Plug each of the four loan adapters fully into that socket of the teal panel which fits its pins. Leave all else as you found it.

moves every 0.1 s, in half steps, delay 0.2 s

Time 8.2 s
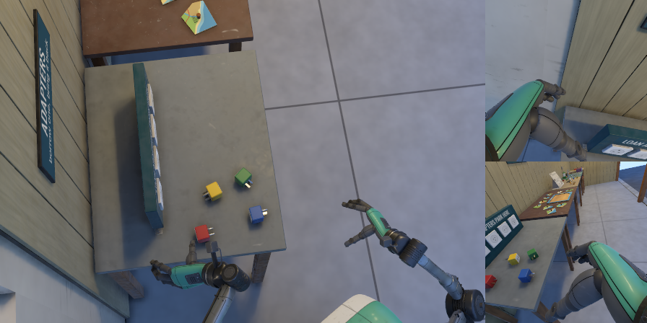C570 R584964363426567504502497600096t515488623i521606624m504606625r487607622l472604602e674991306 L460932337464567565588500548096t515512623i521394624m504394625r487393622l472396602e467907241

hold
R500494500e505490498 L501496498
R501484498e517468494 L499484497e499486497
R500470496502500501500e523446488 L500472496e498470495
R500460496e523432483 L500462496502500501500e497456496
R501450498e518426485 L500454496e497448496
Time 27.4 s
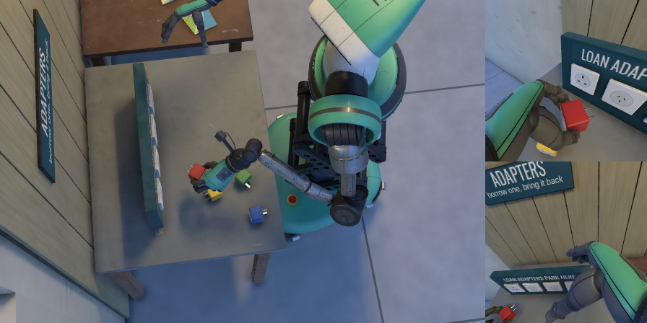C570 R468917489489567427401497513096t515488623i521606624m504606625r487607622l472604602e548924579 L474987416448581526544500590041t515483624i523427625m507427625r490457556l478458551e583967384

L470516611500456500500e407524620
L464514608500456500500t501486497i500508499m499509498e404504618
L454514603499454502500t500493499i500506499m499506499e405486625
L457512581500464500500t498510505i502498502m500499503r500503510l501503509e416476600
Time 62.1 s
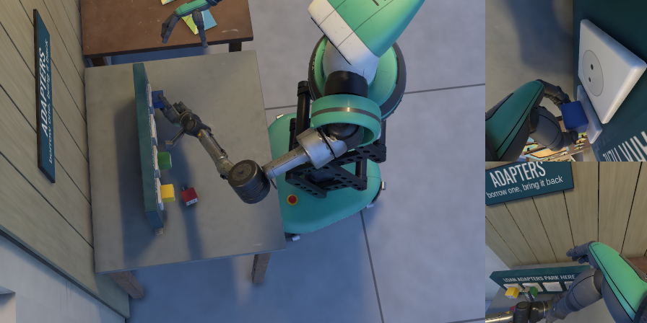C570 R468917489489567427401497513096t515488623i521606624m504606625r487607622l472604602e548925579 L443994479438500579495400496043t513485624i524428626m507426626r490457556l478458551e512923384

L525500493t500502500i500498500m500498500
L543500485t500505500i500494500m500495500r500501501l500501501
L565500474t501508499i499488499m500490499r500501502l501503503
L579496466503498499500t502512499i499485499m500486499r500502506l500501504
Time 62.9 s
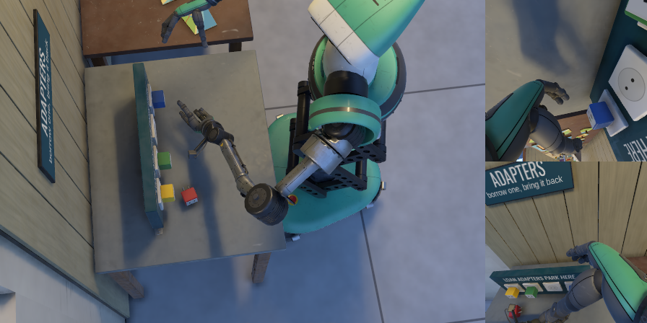C570 R468917489489567427401497513096t515488623i521606624m504606625r487607622l472604602e548924579 L463990468430497571487402482073t514498624i523409625m507410625r490459561l478461556e528928365

L533460441560456446500e587506448
L528464442561456445500r500499501e580500455
L523466442561456445500r500499501l501500501
L522470441559456444500r500499501
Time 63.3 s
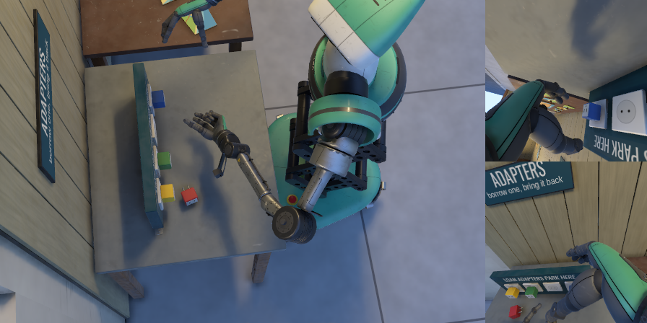C570 R468917489489567427401497513096t515488623i521606624m504606625r487607622l472604602e548925579 L470982454411503545467429438074t515498624i524409625m507409625r490461565l478461558e546929353

L517474441557456443500r500499501
L513478441558456441500
L509480439558456441500
L507484438558456441500
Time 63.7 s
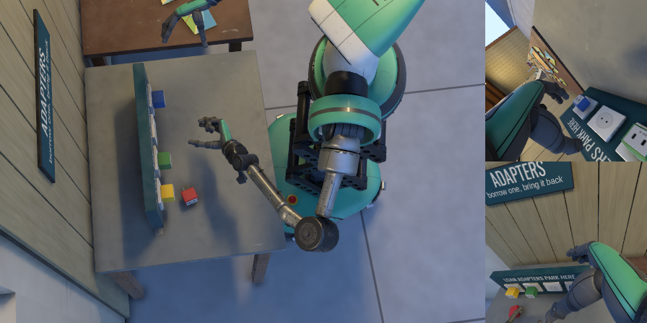C570 R468917489489567427401497513096t515488623i521606624m504606625r487607622l472604602e548925579 L474977440407529522471476407074t515498624i524409625m507409625r490460566l479461559e559925346

L503490437556456442500
L500494438556456442500
L498498437556456442500
L498502435555454443500
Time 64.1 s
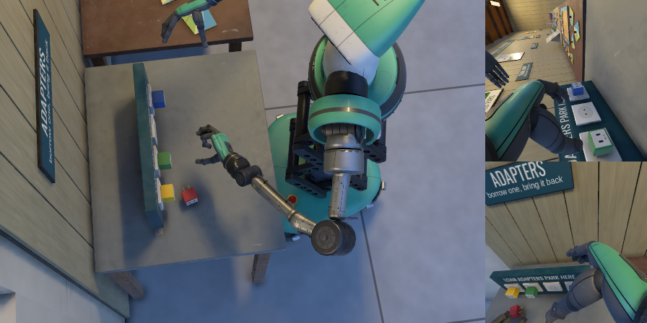C570 R468917489489567427401497513096t515488623i521606624m504606625r487607622l472604602e548925579 L476975427421560513501523403074t515498624i524409625m507409625r490460566l479461559e568918343

L494506433555452443500
L494510433554452445500
L492516433555452446500
L490520432554450448500
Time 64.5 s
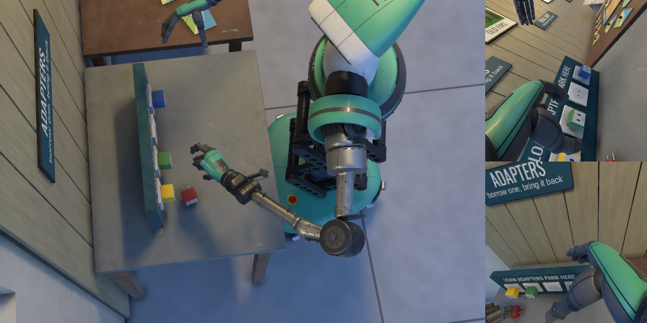C570 R468917489489567427401497513096t515488623i521606624m504606625r487607622l472604602e548925579 L476977414447582521547549427074t515498624i524409625m507409625r490460566l479461559e571911341

L489526434554448448500
L489530434552446449500
L488536436552444451500e505514503
L486542439551442453500e505522503
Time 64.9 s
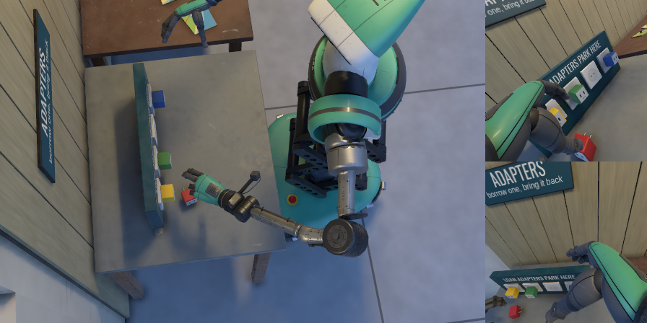C570 R468917489489567427401497513096t515488623i521606624m504606625r487607622l472604602e548925579 L474983401469586540586544472074t515498624i524409625m507409625r490460566l479461559e573909341

L484548443550440455500e512544507
L485554448547440457500e526570515
L486548467535454469500e528580520
L488542484522470480500e521574523
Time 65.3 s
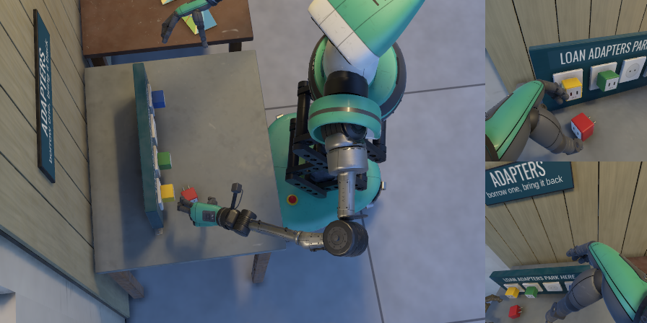C570 R468917489489567427401497513096t515488623i521606624m504606625r487607622l472604602e548924579 L471993389475576560596513524074t515498624i524409625m507409625r490460566l479461559e575917342

L492524498509486491500e512546516
hold
L501502498
hold
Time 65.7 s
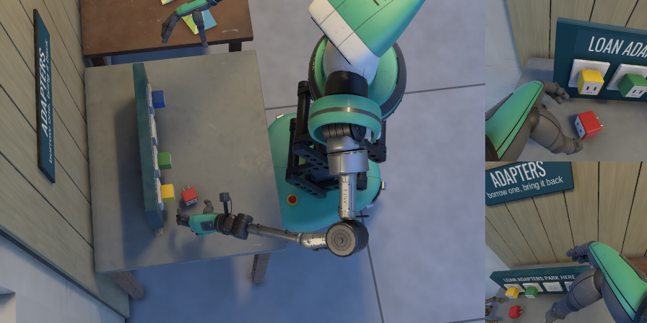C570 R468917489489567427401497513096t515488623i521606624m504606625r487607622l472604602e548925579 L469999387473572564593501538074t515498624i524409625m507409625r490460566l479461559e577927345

hold
hold
L497510510500498500500t500494500i500505500m500505500
L494524519501496498500
L491534529501496498500i500505500m500505500
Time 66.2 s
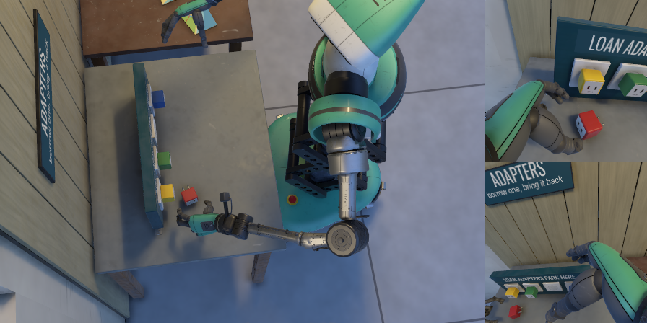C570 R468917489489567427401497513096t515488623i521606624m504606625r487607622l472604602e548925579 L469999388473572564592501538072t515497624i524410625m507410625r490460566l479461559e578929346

L488538534498496499500t500495500i500505500m500505500
L485538535t500495500i500505500m500505500
L486532529i500505500m500505500
L490522522t500496500i500505500m500505500
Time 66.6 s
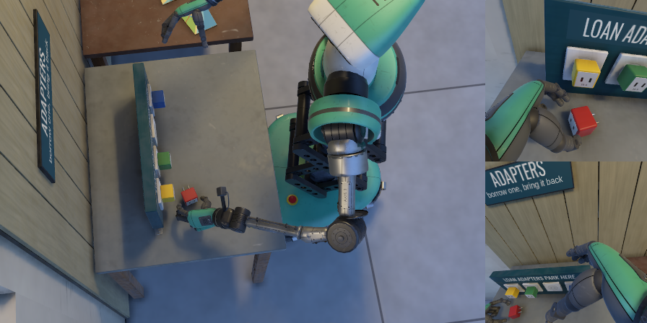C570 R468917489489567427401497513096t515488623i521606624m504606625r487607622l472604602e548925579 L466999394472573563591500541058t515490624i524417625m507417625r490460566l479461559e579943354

L495516513t500496500i500505500m500505500
L498506508t500496500i500505500m500505500
L501502503t500496500i500505500m500505500
Lt500496500i500505500m500505500
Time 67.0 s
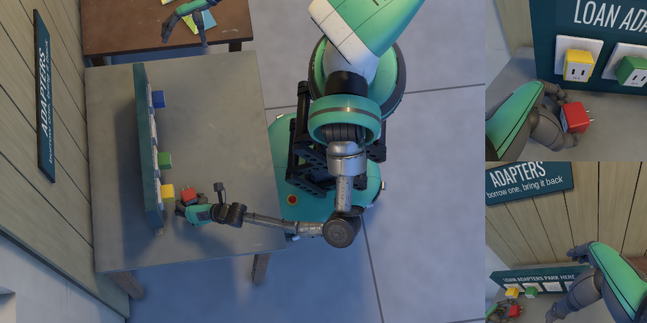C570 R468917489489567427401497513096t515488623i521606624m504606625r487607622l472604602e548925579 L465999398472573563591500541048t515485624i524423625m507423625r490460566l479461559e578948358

Lt500496500i500505500m500505500
Lt501500500i500501500m499500500
Lt501491499i500503499m500503499r500500499
Lt501482497i499507498m500506498r500500497l500500497
Lt501477495i499510498m500510497
